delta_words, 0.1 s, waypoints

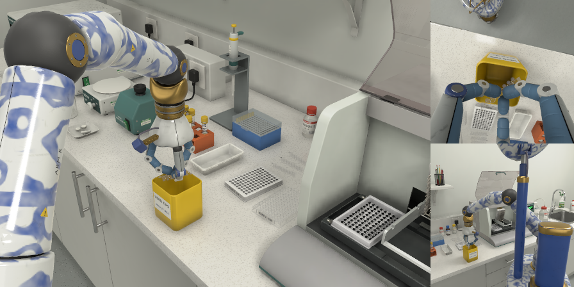R -95 559 806, -1 100 -1, -37 0 93, 6, tips 0 -11 132, 8 5 130, -10 8 132. Camera 674, 0 51 86, 100 1 0

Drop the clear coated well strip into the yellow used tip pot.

R down 6 cw 1 close 4t500501499i501501500m503497498
